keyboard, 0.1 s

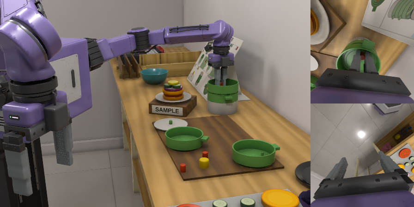R -185 294 574, 0 100 0, 40 0 92, 94. L 255 433 1588, 0 100 0, 95 0 31, 15. Base. Camera 543, -1 31 95, 100 3 0

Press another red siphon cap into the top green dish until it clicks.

L> f2 w1 x15
